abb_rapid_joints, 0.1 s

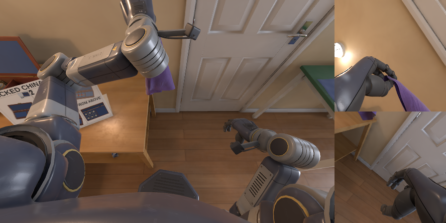R joints 7 -8 11 140 21 -100 -23, 327 -214 968, 0 0 -100, 97 26 0, 46, tips 14 16 124, 24 77 125, 7 77 125, -10 40 66, -21 39 60. L joints 26 83 -66 119 -1 -112 70, 531 143 1282, 74 21 -64, -58 -28 -76, 0, tips 16 -52 120, 26 -57 126, 4 -46 121, -10 -43 56, -22 -41 51. Torso joints 631. Base. Head 9 59. Camera 100 11 1477, 51 8 -86, 16 -99 0
T_ROB_R: MoveAbsJ [7.1,-7.7,11.4,140.4,20.9,-99.6,-23.2], vmax, fine, tool0;
T_ROB_R: g_MoveTo 45.7;
T_ROB_R: Set_thumb [14.4,16.5,124.4];
T_ROB_R: Set_index [23.9,77.0,125.4];
T_ROB_R: Set_middle [6.6,77.4,125.4];
T_ROB_R: Set_ring [-9.7,40.1,65.9];
T_ROB_R: Set_little [-21.0,39.1,59.7];
T_ROB_L: MoveAbsJ [25.8,82.9,-66.2,119.1,-1.2,-111.6,70.0], vmax, fine, tool0;
T_ROB_L: g_MoveTo 0.0;
T_ROB_L: Set_thumb [16.3,-52.2,119.9];
T_ROB_L: Set_index [25.9,-57.3,125.8];
T_ROB_L: Set_middle [3.7,-46.3,121.2];
T_ROB_L: Set_ring [-10.1,-43.1,55.9];
T_ROB_L: Set_little [-21.7,-41.5,51.3];
Set_torso [631.1];
Set_base [0.0,0.0,0.0];
Set_head [9.0,58.7];

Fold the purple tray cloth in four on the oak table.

T_ROB_R: MoveAbsJ [7.1,-7.8,11.3,140.5,20.9,-99.5,-23.1], vmax, fine, tool0;
T_ROB_R: g_MoveTo 46.0;
T_ROB_R: Set_thumb [14.6,17.0,124.5];
T_ROB_R: Set_index [23.9,76.3,125.4];
T_ROB_R: Set_middle [6.6,77.5,125.3];
T_ROB_R: Set_ring [-9.7,40.0,65.9];
T_ROB_R: Set_little [-20.8,39.1,59.7];
T_ROB_L: MoveAbsJ [25.9,82.9,-66.1,119.3,-1.2,-111.7,70.0], vmax, fine, tool0;
T_ROB_L: Set_thumb [18.5,-68.7,110.7];
T_ROB_L: Set_index [20.8,-40.5,118.4];
T_ROB_L: Set_middle [4.8,-41.5,118.3];
T_ROB_L: Set_ring [-10.6,-42.7,56.1];
T_ROB_L: Set_little [-21.3,-41.5,51.4];
Set_base [-1.1,1.1,0.0];
